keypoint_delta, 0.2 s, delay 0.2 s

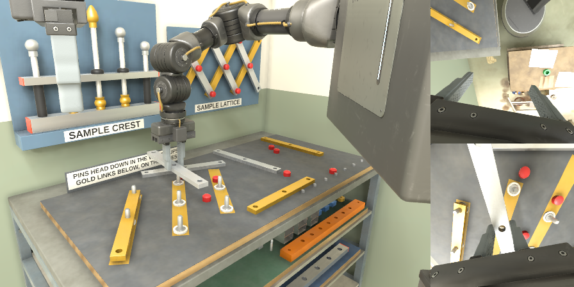R -110 321 828, 0 100 0, 81 0 59, 30. L -169 56 373, 0 100 0, 41 0 -91, 110. Camera 433, 0 30 95, 100 -1 0

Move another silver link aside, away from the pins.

R581499564523501515475500482 L500500501500500499500500499
